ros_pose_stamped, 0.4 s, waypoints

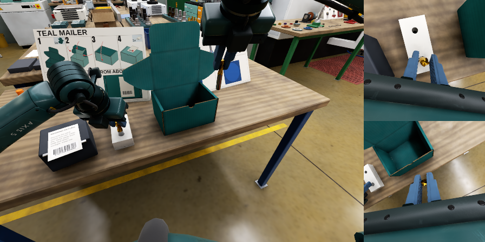R 465 -152 264, 46 -5 -88, -7 -100 2, 11. L 510 127 79, 46 -11 -88, -20 -98 1, 22. Base. Camera 113 -12 405, 75 -11 -65, -14 -99 0
right_pose: {position: {x: 0.4653, y: -0.1518, z: 0.2638}, orientation: {x: 0.970, y: -0.030, z: 0.239, w: 0.017}}
right_gripper: {position: 0.0108}
left_pose: {position: {x: 0.5096, y: 0.1275, z: 0.0794}, orientation: {x: 0.965, y: -0.097, z: 0.243, w: 0.031}}
left_gripper: {position: 0.0222}
base: {forward: 0.0000, left: 0.0000, turn_left: 0.000}

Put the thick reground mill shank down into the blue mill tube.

right_pose: {position: {x: 0.4652, y: -0.1518, z: 0.2642}, orientation: {x: 0.970, y: -0.030, z: 0.239, w: 0.017}}
right_gripper: {position: 0.0002}
left_pose: {position: {x: 0.5096, y: 0.1274, z: 0.0834}, orientation: {x: 0.965, y: -0.096, z: 0.243, w: 0.031}}
left_gripper: {position: 0.0003}
